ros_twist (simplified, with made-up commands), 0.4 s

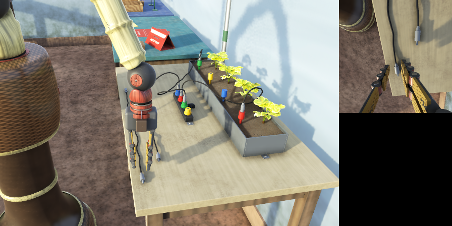R 301 -577 54, -8 -9 -99, 89 -45 -4, 30. Base. Camera -43 -1260 670, 47 72 -50, 84 -54 2

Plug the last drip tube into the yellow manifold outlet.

twist: {linear: {x: -0.002, y: -0.002, z: -0.008}, angular: {x: 0.00, y: -0.03, z: 0.04}}
gripper: {position: 0.022}
cmd_vel: {linear: {x: 0.000, y: 0.000}, angular: {z: 0.000}}
